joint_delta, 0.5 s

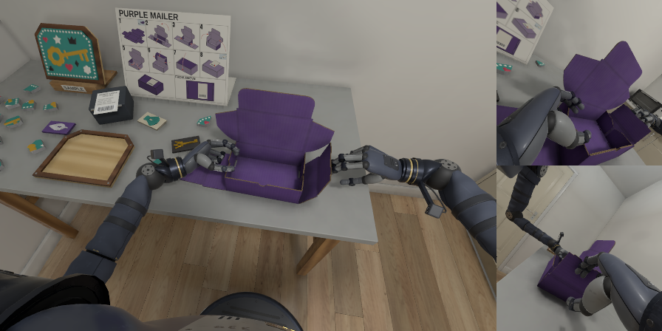R joints 32 47 -43 80 141 -67 -96, 495 -159 93, 4 72 -69, 4 69 72, 48, tips 15 15 125, 24 78 126, 7 78 125, -10 40 66, -21 39 60. L joints 0 23 -5 94 104 -47 -4, 504 134 78, 1 -98 -19, -99 1 -10, 42, tips 15 -18 125, 24 -75 125, 6 -75 125, -10 -40 66, -21 -39 60. Torso joints 700. Base. Camera 121 13 601, 57 11 -81, 19 -98 0

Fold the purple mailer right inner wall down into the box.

R541457445572421609591501t500500500i500500500m499501500r500500499l500500500 L501497499493501498495500t496500499i500500500m499500499r500500500l500500500 T501 B500500500
